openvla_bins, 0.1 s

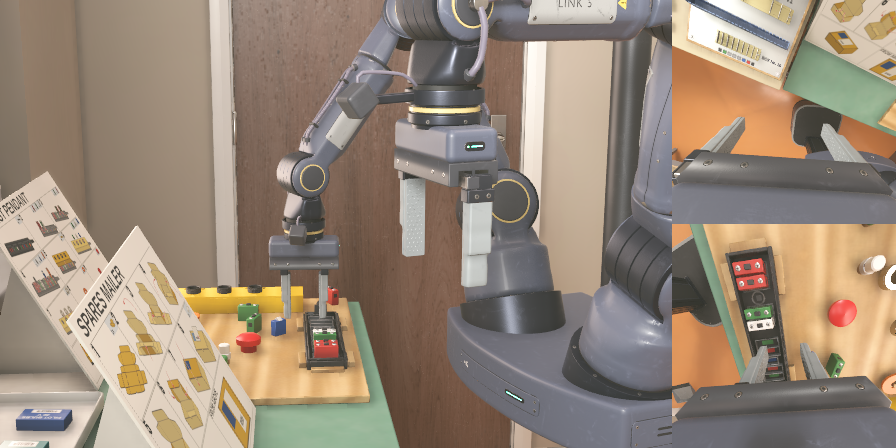R -50 140 1584, 1 98 20, -100 1 -1, 46. L 96 29 875, 1 98 20, -36 -19 92, 110. Base. Camera 523, 0 -98 -20

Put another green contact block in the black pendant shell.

114 125 143 128 132 129 108 128 128 128 128 128 128 255 128 128 128
